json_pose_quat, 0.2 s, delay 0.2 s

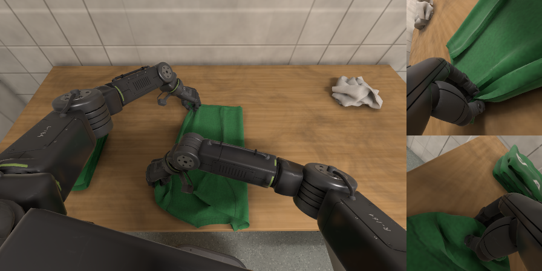R 309 199 828, 0 1 -100, -26 96 1, 0, tips 14 38 101, 18 51 105, 4 50 105, -10 45 102, -23 46 92. L 638 199 816, 13 5 -99, -24 97 2, 0, tips 13 -36 102, 16 -50 105, 4 -49 105, -11 -44 103, -23 -45 92. Base. Head 14 55. Camera 125 19 1409, 55 14 -82, 24 -97 0
{"right": {"position": [0.309, 0.199, 0.828], "rotation": [0.000, -0.132, 0.991, 0.006], "gripper": 0.000, "thumb": [0.014, 0.038, 0.101], "index": [0.018, 0.051, 0.105], "middle": [0.004, 0.050, 0.105], "ring": [-0.010, 0.045, 0.102], "little": [-0.023, 0.046, 0.092]}, "left": {"position": [0.638, 0.199, 0.816], "rotation": [0.067, -0.121, 0.990, 0.016], "gripper": 0.000, "thumb": [0.013, -0.036, 0.102], "index": [0.016, -0.050, 0.105], "middle": [0.004, -0.049, 0.105], "ring": [-0.011, -0.044, 0.103], "little": [-0.023, -0.045, 0.092]}, "base": [0.000, 0.000, 0.000], "head": [0.246, 0.960]}

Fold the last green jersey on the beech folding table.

{"right": {"position": [0.311, 0.185, 0.868], "rotation": [-0.002, -0.127, 0.992, 0.026], "thumb": [0.017, 0.060, 0.089], "index": [0.017, 0.034, 0.098], "middle": [0.004, 0.042, 0.101]}, "left": {"position": [0.639, 0.196, 0.829], "rotation": [0.065, -0.121, 0.990, 0.041], "thumb": [0.016, -0.060, 0.089], "index": [0.017, -0.032, 0.098], "middle": [0.004, -0.041, 0.101], "ring": [-0.011, -0.045, 0.103]}, "base": [0.000, 0.000, 0.001], "head": [0.248, 0.960]}
